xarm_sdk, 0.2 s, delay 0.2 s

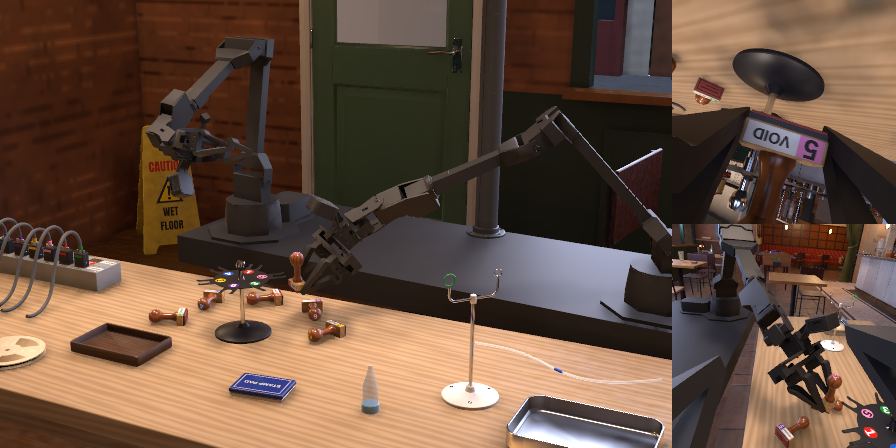R 320 -303 292, -2 100 -5, 94 3 33, 66. L 413 -94 84, 61 -49 -62, 57 82 -7, 39. Camera 1800 867 689, -81 -52 -28, -54 84 -1
right.set_servo_cartesian([320.0, -302.5, 291.6, 98.0, -70.3, 173.5])
right.set_gripper_position(850)
left.set_servo_cartesian([412.7, -93.7, 83.5, -173.3, 51.3, 150.2])
left.set_gripper_position(505)

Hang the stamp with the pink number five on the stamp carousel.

right.set_servo_cartesian([320.2, -302.5, 291.6, 98.1, -70.3, 173.4])
left.set_servo_cartesian([428.6, -106.6, 78.4, -173.6, 52.6, 150.7])
left.set_gripper_position(376)
